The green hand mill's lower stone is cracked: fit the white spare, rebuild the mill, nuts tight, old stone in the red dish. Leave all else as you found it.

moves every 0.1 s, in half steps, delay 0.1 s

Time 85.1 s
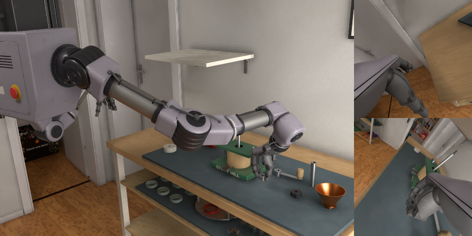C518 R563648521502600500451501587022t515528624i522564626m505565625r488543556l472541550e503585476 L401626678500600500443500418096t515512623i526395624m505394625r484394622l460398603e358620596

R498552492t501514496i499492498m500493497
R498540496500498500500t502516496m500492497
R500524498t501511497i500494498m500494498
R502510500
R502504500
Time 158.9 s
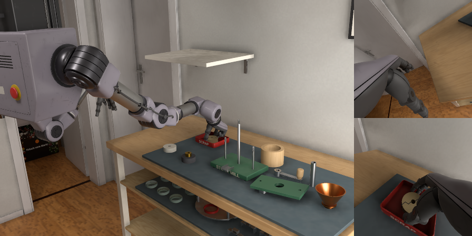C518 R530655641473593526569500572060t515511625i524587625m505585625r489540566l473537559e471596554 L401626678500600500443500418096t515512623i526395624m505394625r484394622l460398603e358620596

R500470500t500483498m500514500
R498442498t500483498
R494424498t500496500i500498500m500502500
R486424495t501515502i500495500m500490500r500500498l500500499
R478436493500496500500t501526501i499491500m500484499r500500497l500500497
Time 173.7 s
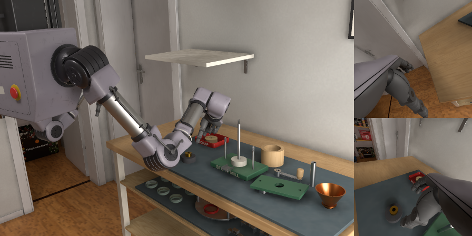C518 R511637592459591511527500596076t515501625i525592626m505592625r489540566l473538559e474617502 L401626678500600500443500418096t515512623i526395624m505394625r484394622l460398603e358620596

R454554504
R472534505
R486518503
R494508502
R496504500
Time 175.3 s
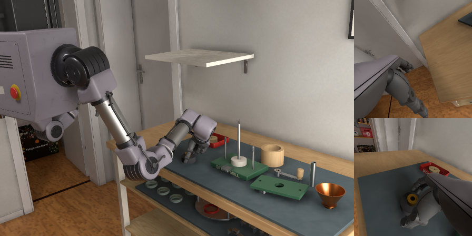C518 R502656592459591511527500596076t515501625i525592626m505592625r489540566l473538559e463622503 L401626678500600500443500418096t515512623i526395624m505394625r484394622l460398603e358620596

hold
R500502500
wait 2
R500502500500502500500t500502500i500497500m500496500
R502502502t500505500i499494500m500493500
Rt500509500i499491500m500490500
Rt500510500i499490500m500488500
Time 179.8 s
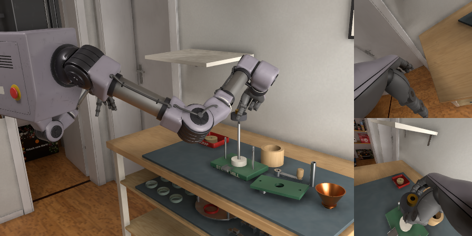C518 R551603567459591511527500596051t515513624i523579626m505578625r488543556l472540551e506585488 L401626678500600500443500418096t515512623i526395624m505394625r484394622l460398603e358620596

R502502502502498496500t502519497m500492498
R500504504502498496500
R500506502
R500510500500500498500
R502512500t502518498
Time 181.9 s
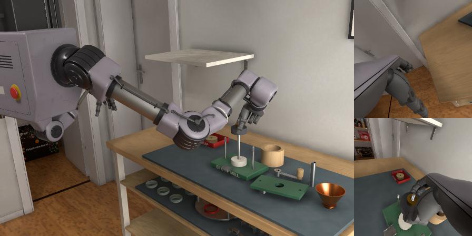C518 R551621567462592512526498597051t515513624i523579626m505578625r488543556l472540551e502591489 L401626678500600500443500418096t515512623i526395624m505394625r484394622l460398603e358620596

R500582500
R502580500
R502574498
R500558500500500500500
R500540500
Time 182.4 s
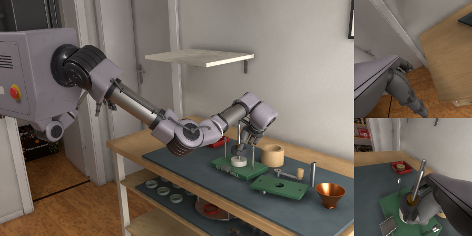C518 R551641567461591512526498597051t515512624i523579626m505578625r488543556l472540551e497597494 L401626678500600500443500418096t515512623i526395624m505394625r484394622l460398603e358620596

R502522500500500500500
R502512500
hold
R500502500
hold
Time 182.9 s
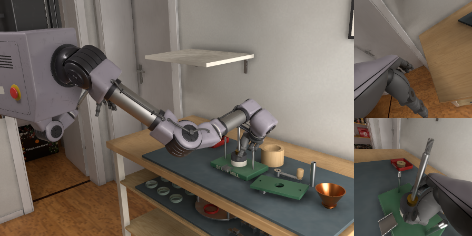C518 R551645567461591512526498597051t515512624i523579626m505578625r488543556l472540551e497598495 L401626678500600500443500418096t515512623i526395624m505394625r484394622l460398603e358620596

hold
Rt501514499i499493499m500494499
R500498500t500505500i500498500m500498500
Rt500499500i500501500m500501500
hold
Rt500499500i500501500m500501500
Ri500501500m500501500
Rt500497500i500503500m500503500
R500496500t500494500i501507500m500507500r500499503l500499502
R500488500t500492500i501509500m500510500r500498506l500499504
R500474500t500491500i501510500m500511500r500497507l500499504
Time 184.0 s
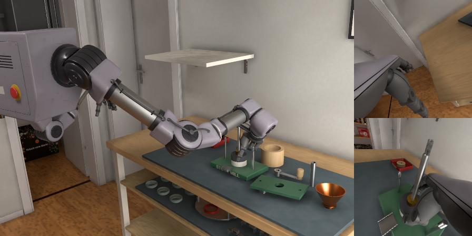C518 R551644567461591512526498597063t515507624i524585626m505584625r488542557l472539552e497598495 L401626678500600500443500418096t515512623i526395624m505394625r484394622l460398603e358620596

R502448500t500490500i501510500m500511500r500499506l500499505
R504428500t500489500i501510500m500511500r500500504l500499504
R514428503500506502500t501490499i501508500m500511500r500500503l500499503
R524444505500514502500t501492499i501508499m500510500
R536458510502524502500l500500501
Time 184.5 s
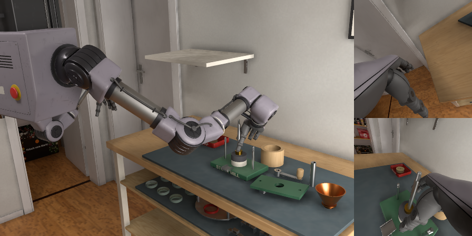C518 R553630568461591513528499596096t515491624i525601626m505602626r489540565l473538559e500593492 L401626677500600500443500418096t515512623i526395624m505394625r484394622l460398603e358620596

R543472512502532502500i500503499
R551484513500536502500
R555494515500536500500
R553506517500534500500
R549516515500534500500
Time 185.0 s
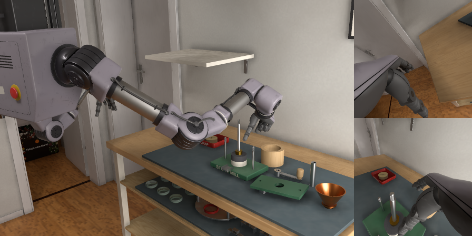C518 R564624571465591523552499586096t515487623i526605625m505606626r489540566l473538559e502592495 L401626678500600500443500418096t515512623i526395624m505394625r484394622l460398603e358620596

R547526515498536500500
R549534515498536500500
R549538517500536500500
R551540515500536500500
R547536513498534500500
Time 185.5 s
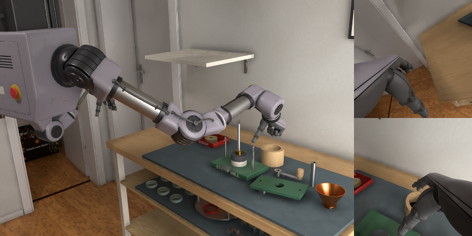C518 R578632576473590534578500563096t515488623i526605625m505606626r489540566l473538559e501593508 L401626678500600500443500418096t515512623i526395624m505394625r484394622l460398603e358620596

R541530512498528500500
R528522509500520498500
R516514505500512498500
R508508502
R504504502498502500500
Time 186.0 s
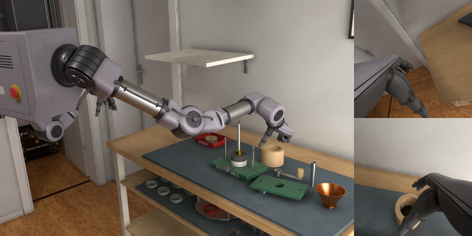C518 R587637578480590538588500547096t515488623i526605625m505606626r489540566l473538559e501591515 L401626677500600500443500418096t515512623i526395624m505394625r484394622l460398603e358620596

R502502502500502500500
hold
hold
hold
R500508500
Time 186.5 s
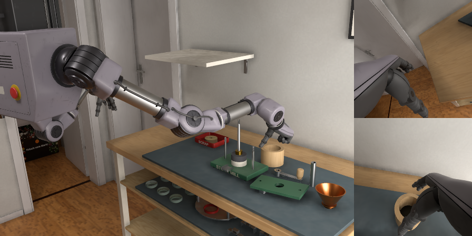C518 R587638578480590538589500546096t515488623i526605625m505606626r489540566l473538559e500591516 L401626678500600500443500418096t515512623i526395624m505394625r484394622l460398603e358620596

R500520500
R500530500
R500530500
R500524500
R500516500
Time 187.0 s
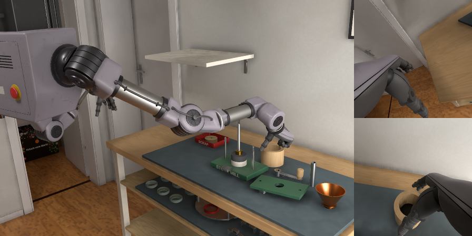C518 R587644578480590538589500546096t515488623i526605625m505606626r489540566l473538559e500591518 L401626678500600500443500418096t515512623i526395624m505394625r484394622l460398603e358620596

R500508500
R500504500
hold
hold
hold
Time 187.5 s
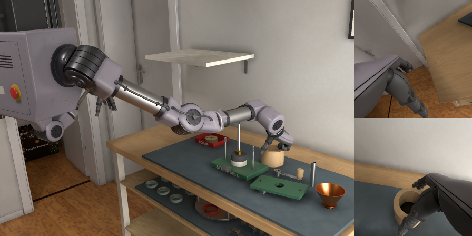C518 R587645578480590538589500546096t515488623i526605625m505606626r489540566l473538559e500591518 L401626678500600500443500418096t515512623i526395624m505394625r484394622l460398603e358620596

Rt500507502i500497501m500497500
Rt500509502i499493501m500493500
Ri499490501m500490500
Rt500501501i499494501m500501500
Rt500505502i500502500m500501500
Rt500513503i500498502m500498501r500500497l500500497
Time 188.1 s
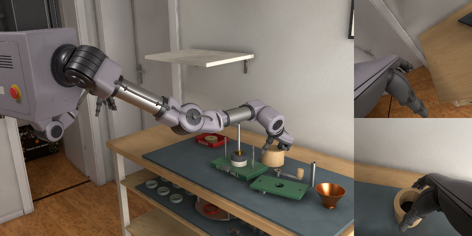C518 R587645578480590538589500546091t515494625i525598626m505602626r489540566l473538559e500591518 L401626678500600500443500418096t515512623i526395624m505394625r484394622l460398603e358620596

Rt500520503i500493502m500491501
Rt500516502r500500497
Rt500514501i499489502m500492500r500500497l500500498
R500500500498500500500l500500498
R500494500t501515501r500500497l500500498
R500480500t502517501i499490501m500493500r500501497l500500498
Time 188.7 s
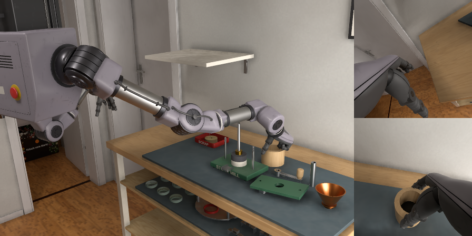C518 R587645578480591537589500546084t514499626i525598627m505598626r489540561l473538555e500591518 L401626678500600500443500418096t515512623i526395624m505394625r484394622l460398603e358620596

R500454500
R500424498m500492500r500501498l500501498
R494408496500496500500
R486408495500490500500r500501498l500501498
R474412493500480500500
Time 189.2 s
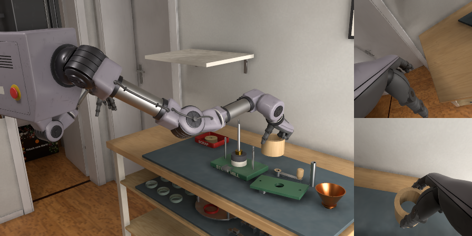C518 R586629578480591537588500548083t515499626i525597626m505598626r488541557l473539552e501591512 L401626678500600500443500418096t515512623i526395624m505394625r484394622l460398603e358620596

R464408490500472500500
R459404486502468500500t502517501r500501499l500501499
R455402486502468502500
R453400485500466502500
R455400488500468502500
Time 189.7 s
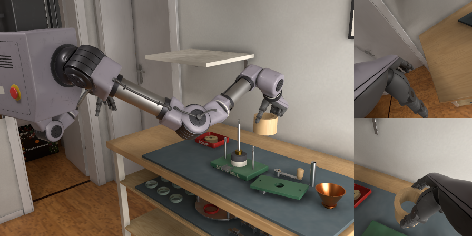C518 R575605574472591531574500568083t515499626i525597626m505598626r488543556l472540551e506586502 L401626677500600500443500418096t515512623i526395624m505394625r484394622l460398603e358620596

R453406487502466502500
R453424485502466502500
R451444485500464502500
R447464485500462500500
R445486485502460500500
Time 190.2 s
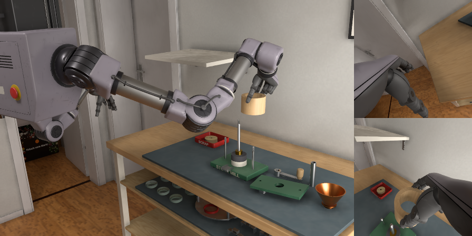C518 R564587571464591522553500585083t515499626i525597626m505598626r488543555l472540551e509580497 L401626677500600500443500418096t515512623i526395624m505394625r484394622l460398603e358620596

R447504483502460502500
R457530488500468502500
R472560493500482502500
R484588497500492502500
R494602498
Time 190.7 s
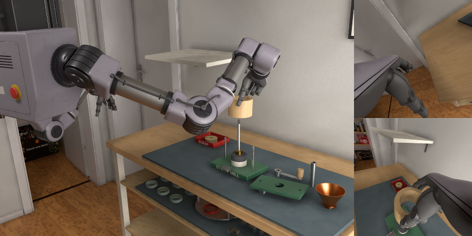C518 R552594567459591511527501596083t515499626i525597626m505598626r488543555l472540551e507582490 L401626678500600500443500418096t515512623i526395624m505394625r484394622l460398603e358620596

R500608500
R502606500
R500598500
R500578500
R500554500
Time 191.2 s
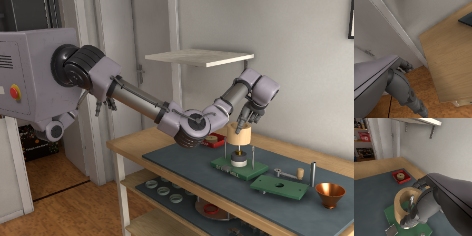C518 R551620567459590511526501597083t515499626i525597626m505598626r488543555l472540551e502591491 L401626678500600500443500418096t515512623i526395624m505394625r484394622l460398603e358620596

R502532500500500498500
R502516500
R500508500
hold
hold
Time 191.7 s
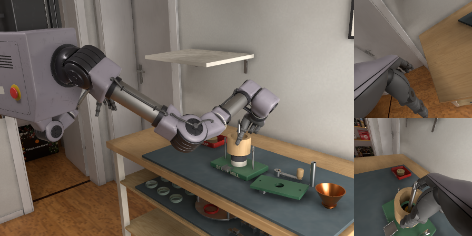C518 R551627567459591511526500597083t515499626i525597626m505598626r488543555l472540551e501593491 L401626678500600500443500418096t515512623i526395624m505394625r484394622l460398603e358620596

hold
R500500498500500498500
R498502496502500496500
R498504496502500494500
R498506498
R500510500
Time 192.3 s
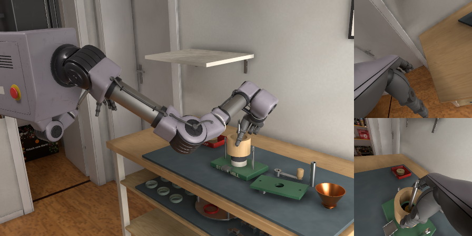C518 R551628566462592512526499597083t515499626i525597626m505598626r488543555l472540551e500593489 L401626677500600500443500418096t515512623i526395624m505394625r484394622l460398603e358620596

R500510500
R500510500
R500510500
R500508500
hold
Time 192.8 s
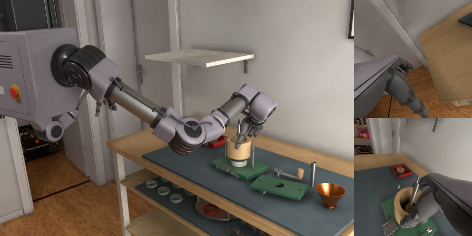C518 R551631566462592512526498597083t515499626i525597626m505598626r488543555l472540551e499594489 L401626678500600500443500418096t515512623i526395624m505394625r484394622l460398603e358620596

R502500500
hold
hold
R500504500t500518501i500492501m500493500
R500516500
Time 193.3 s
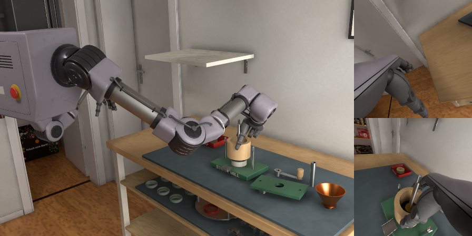C518 R551631566462592512526498597083t515499626i525597626m505598626r488543555l472540551e499594490 L401626678500600500443500418096t515512623i526395624m505394625r484394622l460398603e358620596

R500528500
R500536500
R500532500
R500524500
R502512500
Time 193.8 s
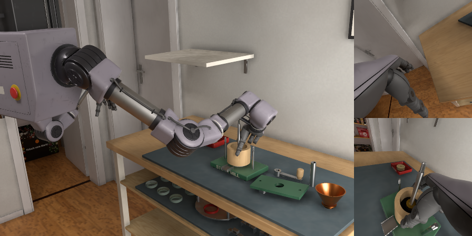C518 R551638566462592512526498597083t514500626i525597626m505598626r488543555l472540551e498597492 L401626678500600500443500418096t515512623i526395624m505394625r484394622l460398603e358620596

R500506500
hold
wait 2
R500502500t500508501i500496501m500496500
Rt500499500i500499500m500499500
Ri500501500m500501500
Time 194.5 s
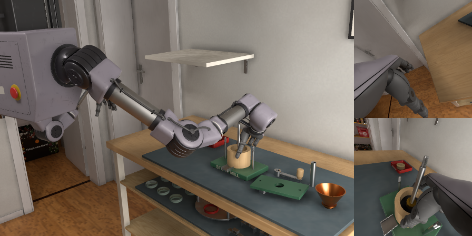C518 R551639566462592512526499597085t514499625i525598626m505599626r488543555l472540551e498597492 L401626678500600500443500418096t515512623i526395624m505394625r484394622l460398603e358620596

hold
Rt500500501i500501500m500501500
Rt500499500i500501500m500501500
Rt500496499i500504499m500505500r500500501
Rt501492498i501505499m500506500r500498505l500499504
Rt501492498r500497506
